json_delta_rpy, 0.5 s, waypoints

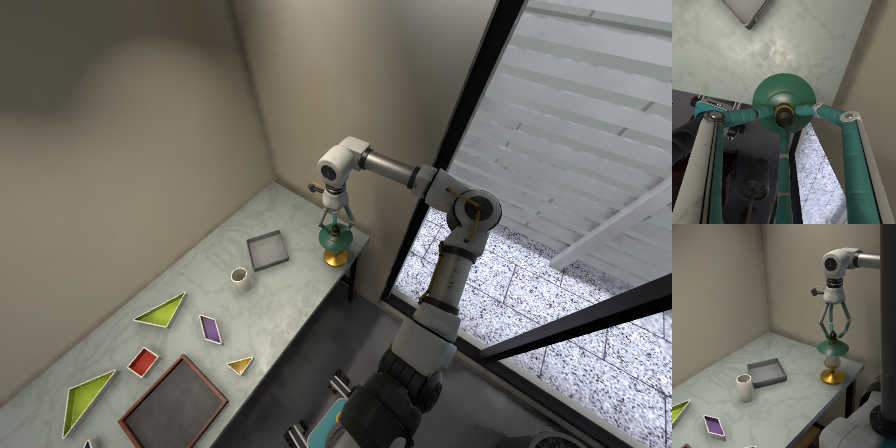R 498 -439 217, 0 0 -100, -17 -99 0, 37, tips 0 -25 199, 22 13 199, -21 13 199. Base. Camera 131 -63 974, 41 -42 -81, -72 -70 0

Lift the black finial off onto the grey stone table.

{"arm": {"position": {"x": -0.2, "y": -1.0, "z": -0.1}, "rotation": {"roll": 0.0, "pitch": 0.2, "yaw": -70.4}, "grip": 0.22, "thumb": {"thumb_x": 0.0, "thumb_y": -0.7, "thumb_z": 0.2}, "index": {"index_x": 0.1, "index_y": 0.1, "index_z": 0.3}, "middle": {"middle_x": -1.0, "middle_y": 0.0, "middle_z": 0.0}}, "base": {"forward": -0.1, "left": -0.2, "turn_left": 0.0}}
